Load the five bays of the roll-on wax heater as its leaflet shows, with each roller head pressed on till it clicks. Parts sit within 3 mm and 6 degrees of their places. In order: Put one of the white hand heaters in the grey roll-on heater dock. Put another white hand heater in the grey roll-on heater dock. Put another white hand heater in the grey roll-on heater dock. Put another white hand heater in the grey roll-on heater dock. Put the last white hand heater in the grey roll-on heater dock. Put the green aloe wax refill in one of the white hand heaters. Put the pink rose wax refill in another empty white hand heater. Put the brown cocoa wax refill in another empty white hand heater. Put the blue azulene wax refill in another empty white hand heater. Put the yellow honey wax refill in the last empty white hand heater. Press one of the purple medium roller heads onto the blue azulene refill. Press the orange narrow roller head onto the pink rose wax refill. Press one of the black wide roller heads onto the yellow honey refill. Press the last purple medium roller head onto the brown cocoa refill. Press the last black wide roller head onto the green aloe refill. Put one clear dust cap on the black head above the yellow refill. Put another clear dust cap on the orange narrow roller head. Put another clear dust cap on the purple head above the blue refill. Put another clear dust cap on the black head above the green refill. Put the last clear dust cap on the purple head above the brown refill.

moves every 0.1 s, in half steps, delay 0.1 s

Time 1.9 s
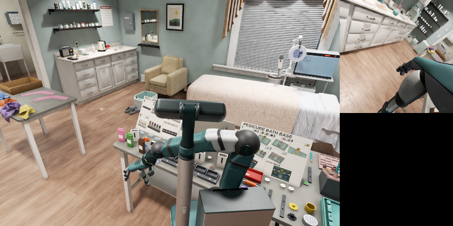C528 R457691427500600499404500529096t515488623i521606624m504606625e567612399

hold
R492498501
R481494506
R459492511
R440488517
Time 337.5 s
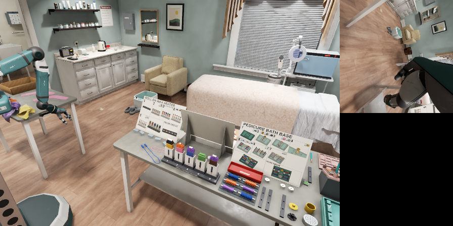C528 R291708601546589494513500599029t515517624i515577625m506543575e275572586

B519500505
B524500506
B529500507
B534500509
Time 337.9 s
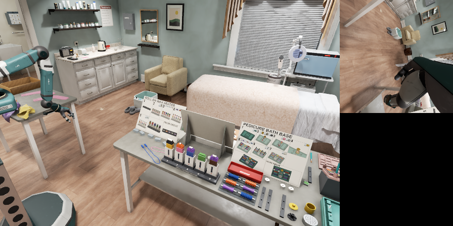C528 R296708609546589494512500599029t515517624i515577625m506543575e280572594

B539500510
B543501510
B547501511
B551501511
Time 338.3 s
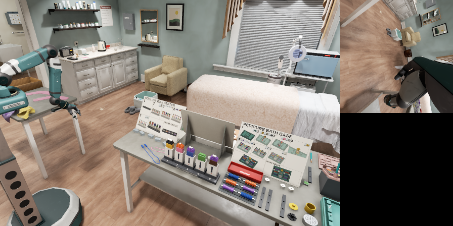C528 R304708625546589496509500600029t515517624i515577625m506543575e289572609

B555501511
B559501512
B562501513
B565501514
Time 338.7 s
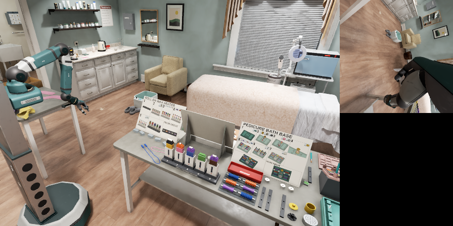C528 R315708647546589498505500600029t515517624i515577625m506543575e301572630

B568501514
B571501515
B572501516
B574501517
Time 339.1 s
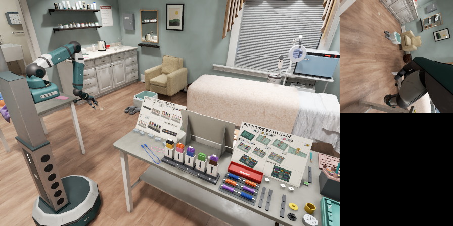C528 R328708674546589500501500600029t515517624i515577625m506543575e314572657

B576501516
B577501517
B577501517
B579501518
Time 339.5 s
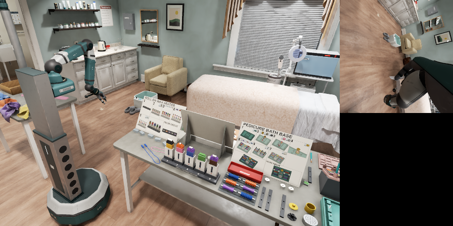C528 R340708703546589502496500600029t515517624i515577625m506543575e327572686

B579501518
B579501518
B578502518
B578502518
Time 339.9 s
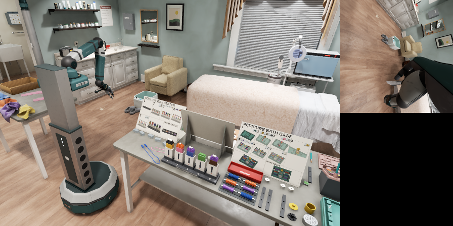C528 R350708735546589504491500600029t515517624i515577625m506543575e338572717

B576501516
B575501514
B573501516
B571501516
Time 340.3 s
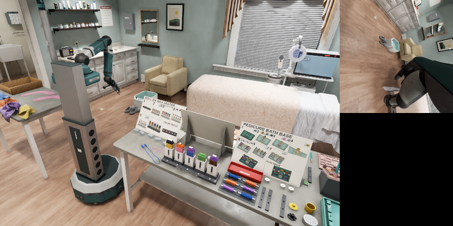C528 R360708766546589506486500599029t515517624i515577625m506543575e348572747

B567501515
B565501515
B563501514
B559501512
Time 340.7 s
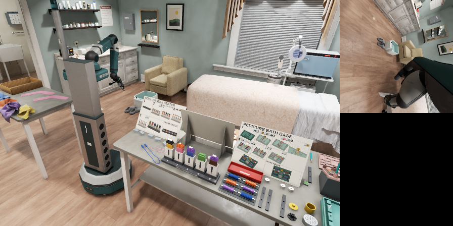C528 R366708793545589508482500598029t515517624i515577625m506543575e356572773

B555501512
B551501511
B548501510
B543500508
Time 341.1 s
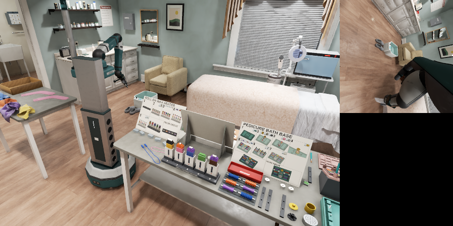C528 R370708815545589510478500598029t515517624i515577625m506543575e361572795

B539500507
B534500508
B530500508
B525500506
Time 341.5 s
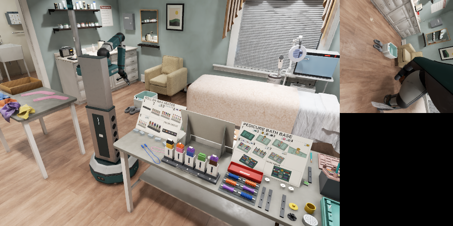C528 R373708829545589511476500597029t515517624i515577625m506543575e364572809

B520500505
B514500504
B509500502
B504500501
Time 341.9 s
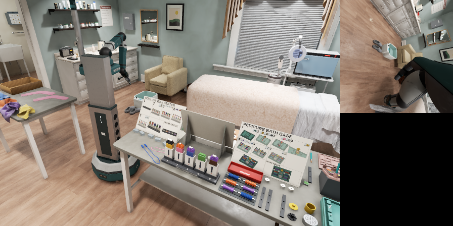C528 R374708836545589511475500597029t515517624i515577625m506543575e365572816

hold
hold
B501500499
B503500497
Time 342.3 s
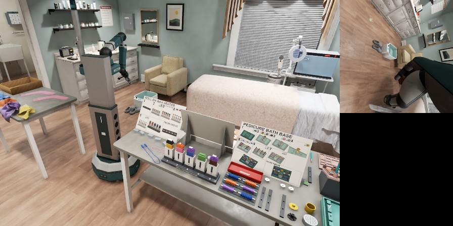C528 R374708836545589511475500597029t515517624i515577625m506543575e365572816

B506500494
B510500490
B514500486
B517500482
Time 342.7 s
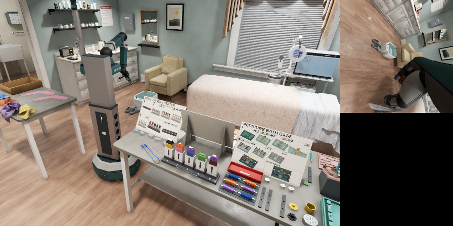C528 R378708839545589510478500597029t515517624i515577625m506543575e369572819

B521500478
B525499475
R502500500 B529499471
B533499468
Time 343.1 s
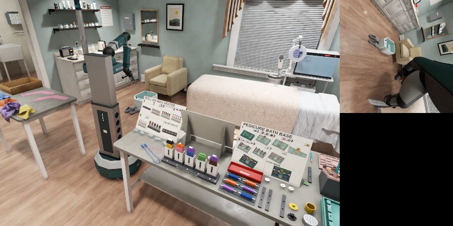C528 R390708845546589507485500599029t515517624i515577625m506543575e379572826

R502500500500500500500 B536499465
B539499462
B543498458
B546498455
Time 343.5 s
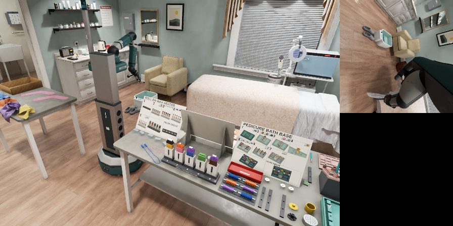C528 R408708853546589502496500600029t515517624i515577625m506543575e396572835

B548498453
B552498450
B555497447
B558497444
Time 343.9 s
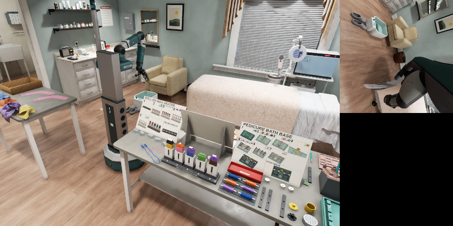C528 R434708861546589495510500599029t515517624i515577625m506543575e419572845

B560497442
R502500500 B562496440
B565496436
B567496436
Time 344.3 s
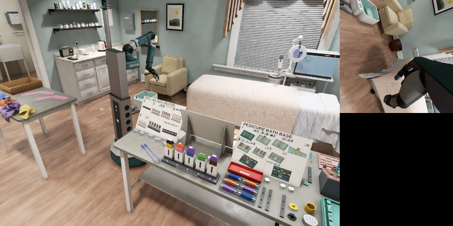C528 R467708865544589487528500596029t515517624i515577625m506543575e450572852

B569496434
B570495431
B573495429
B574495430
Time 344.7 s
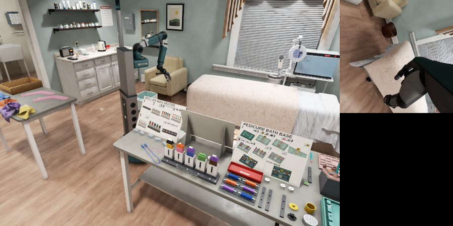C528 R505708863541589478546500589029t515517624i515577625m506543575e485572854

B575495428
B576494426
B578494425
B578494426
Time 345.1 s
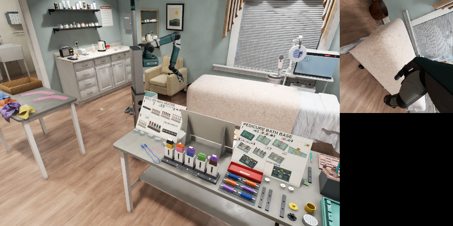C528 R544708852535589470564500577029t515517624i515577625m506543575e523572848

B579494425
R500500498 B580494423
B579494424
B580494423
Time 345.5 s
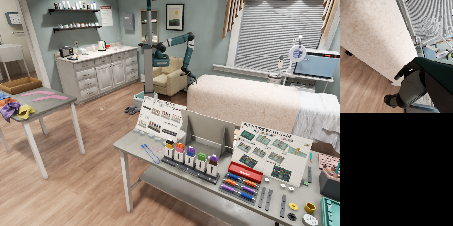C528 R581708832528589463580500560029t515517624i515577625m506543575e560572833

B580494423
B579494424
B579493424
B578494425
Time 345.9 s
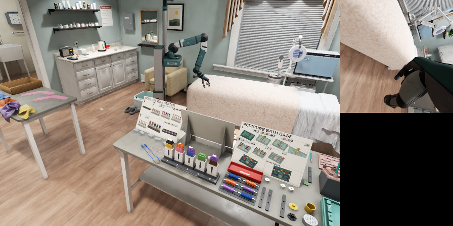C528 R614708804519589458591500541029t515517624i515577625m506543575e592572810

B578494426
B577494427
B576494428
B573494431
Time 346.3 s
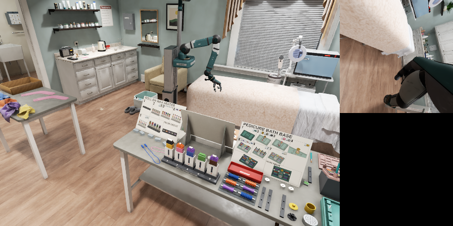C528 R638708771509589455598500520029t515517624i515577625m506543575e618572781

B572495432
B570495435
B569495437
B567496439
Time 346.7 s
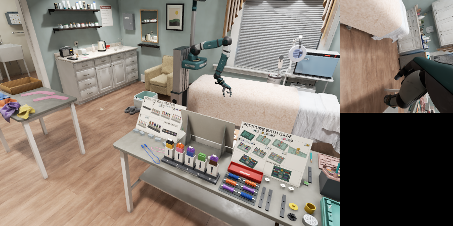C528 R653708736499589454600500499029t515517624i515577625m506543575e636572749

B565496442
B562496443
B560497445
B557497449
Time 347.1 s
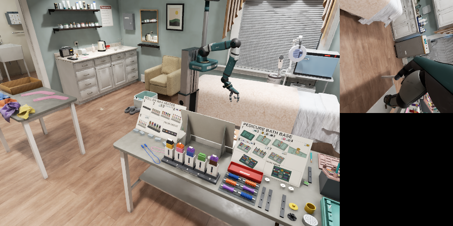C528 R661708703491589455598500481029t515517624i515577625m506543575e646572719

B554497450
B552498452
B549498457
B546498459
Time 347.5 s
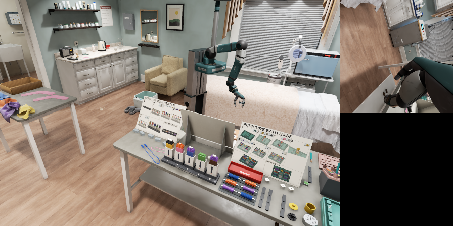C528 R662708675484589456594500467029t515517624i515577625m506543575e651572693

B543499461
B539499466
R500500502 B536499468
B533499470
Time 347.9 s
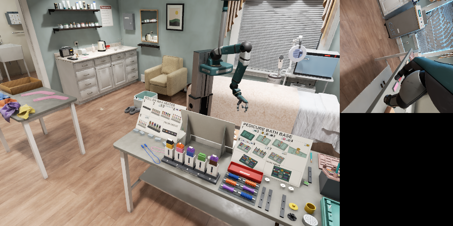C528 R661708653480589459590500456029t515517624i515577625m506543575e651572673

B529500474
B525500478
B522500480
B518500482
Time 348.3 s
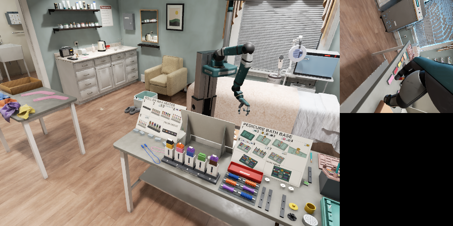C528 R659708639477589460587500450029t515517624i515577625m506543575e651572660

R500498500 B514500485
B511500489
B507500491
hold
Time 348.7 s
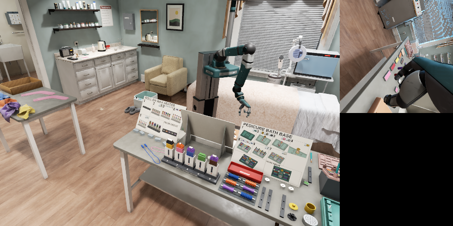C528 R658708633476589461585500447029t515517624i515577625m506543575e651572654

hold
hold
hold
hold
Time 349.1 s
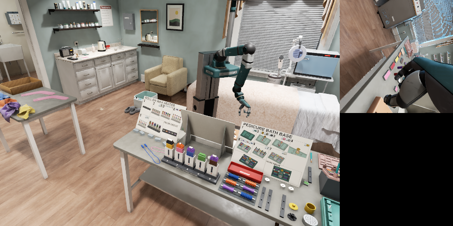C528 R658708633476589461585500447029t515517624i515577625m506543575e650572654

hold
hold
R502502487
R506506468500502500500
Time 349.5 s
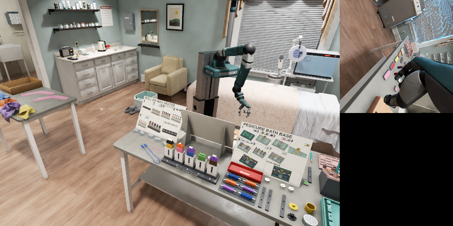C528 R658708632475589461585500447029t515517624i515577625m506543575e650572654

R512510443500504500500
R516514422500504500500
R518516407500506500500
R517516401500506500500
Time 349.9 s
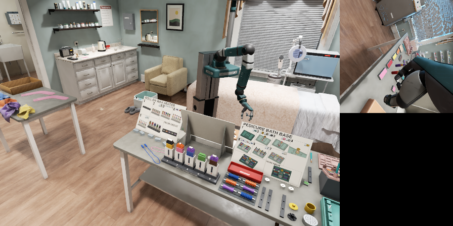C528 R661711618474589462583500444029t515517624i515577625m506543575e648574652

R516516399500506500500
R514516400498504500500
R512518400498504500500
R511516401498506500500
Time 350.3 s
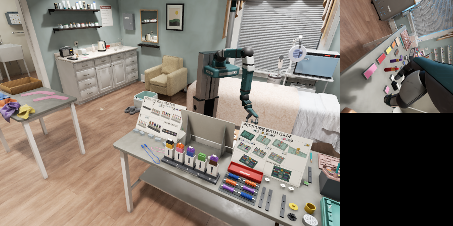C528 R664715597472588462581500441029t515517624i515577625m506543575e646580649

R508516399500506500500
R506518399500506500500
R507518401498506500500
R505520402
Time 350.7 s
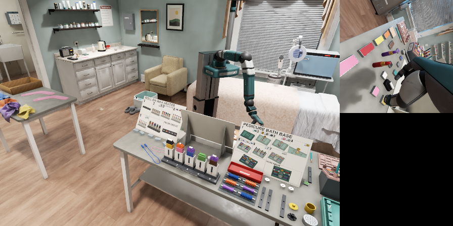C528 R666718576471589464578501438029t515517624i515577625m506543575e643591646

R501526406498504500500
R501532416498504498500
R500534445498504498500
R501530473
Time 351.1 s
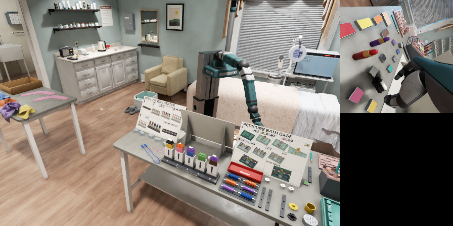C528 R666725559470588464577500436029t515517624i515577625m506543575e641606645

R501518492
hold
hold
hold
hold
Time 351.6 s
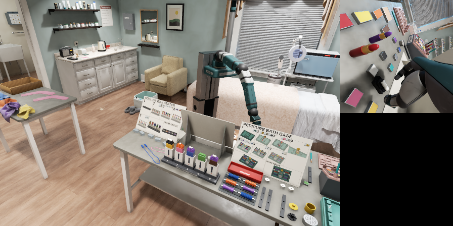C528 R666727558470588464576500436029t515517624i515577625m506543575e640610645

R502514500t500501500
R504528497500498502500t501506500i501495500m500500499
R504540499t500504500i500496500
R502542500t501507499i501494499m500500499
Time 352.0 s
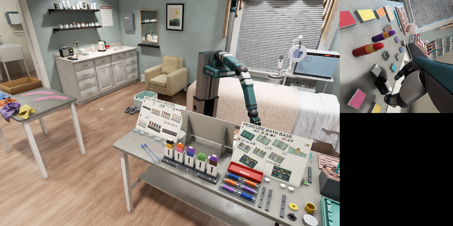C528 R666732557469588464577501436023t515520624i515574625m506543574e640616646

R500540500t500503500i500497500m500500501
R500532500t500503500i500497500m500500501
R502518500t499502501i499498501
Rt499503500i499497500
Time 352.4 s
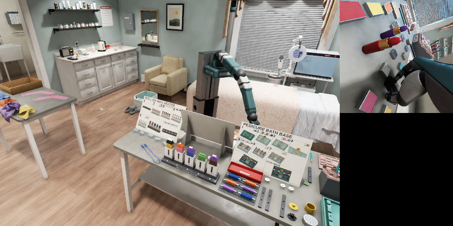C528 R666738557469588464577501436018t515524624i515571625m506543574e640624648

Ri500496500
Rt501506499i501494499m500500499
Rt501513497i502487497m500500497
Rt502521494i503480494
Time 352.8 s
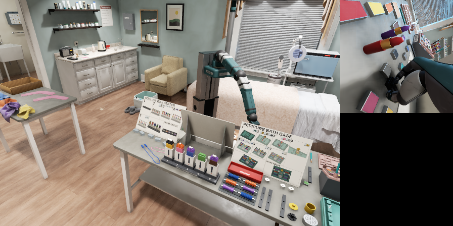C528 R667738557470588464577500436010t515529624i516565625m506543573e640625648

Rt502523492i503478492m500500497
Rm500500497
Rt502523492i503478492m500500497
Rm500500497
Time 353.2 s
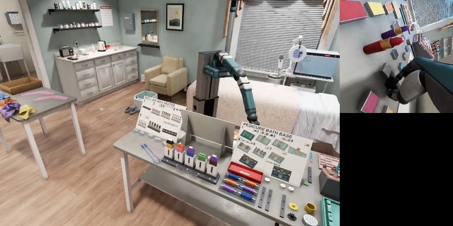C528 R667738557470588464577500436008t515531624i515564624m506543569e640625648

Rm500500497
hold
R498498500m500500497
R498484500
R500466500
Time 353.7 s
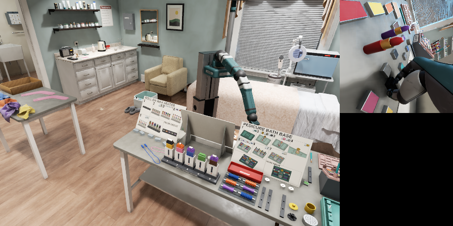C528 R666737557470588464577500436008t515531624i515564624m506543565e640623648

R502438500m500501498
R496416501
R479406508500502500500
R458412516500506500500
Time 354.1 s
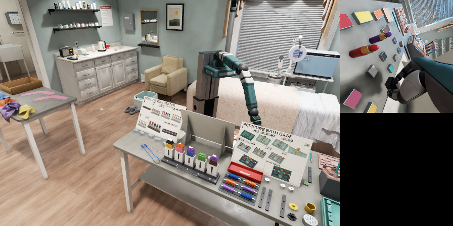C528 R665722558469588463577500436008t515531624i515564624m506544563e640604645

R434434526502510500500
R413460536502512500500
R402482544502514502500
R401492548500514502500
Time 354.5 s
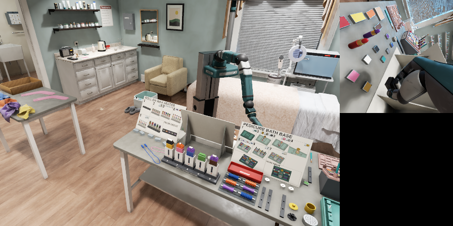C528 R650712565467588466572500430008t515531624i515564624m506544563e634588644

R404498552500514500500
R406500556500516500500
R407500559502516502500
R407500561502514502500
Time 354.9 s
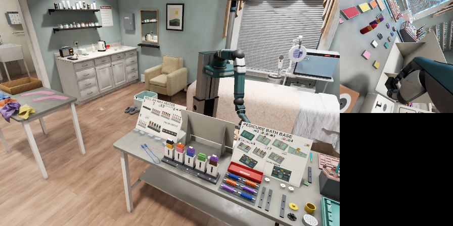C528 R631712576463588470564500423008t515531624i515564624m506544563e625581643

R412500567500514502500
R417500568500516500500
R420500573500516500500
R422500575500516502500
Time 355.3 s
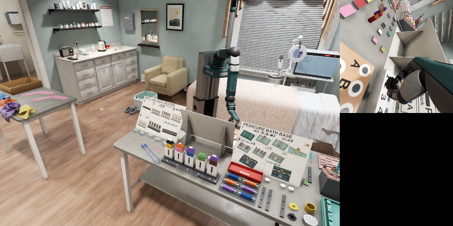C528 R614712591460588474555500416008t515531624i515564624m506544563e616577644

R425500579500516502500
R427500582500516502500
R432500585500516502500
R436500587500516502500
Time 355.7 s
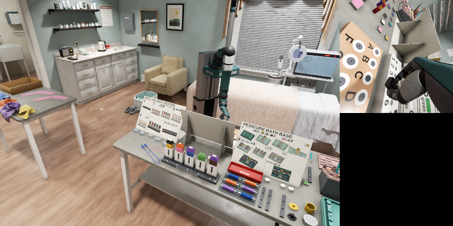C528 R599711608457588478545500411008t515531624i515564624m506544563e606575645

R443500588500516500500
R451500586502516500500
R463500568502512500500
R476500545500508502500
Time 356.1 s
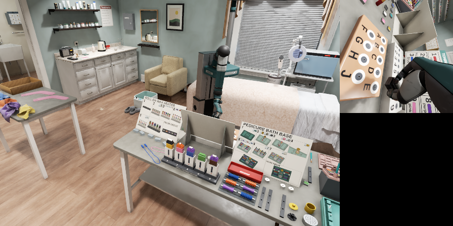C528 R590711624455588483535501406008t515531624i515564624m506544563e597576646

R485500521
R493500507
hold
hold
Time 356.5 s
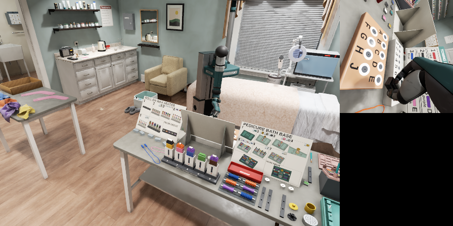C528 R588711627454587484534501406008t515531624i515564624m506544563e595576646

hold
B498500502
B494500506
B490500511
B486500515
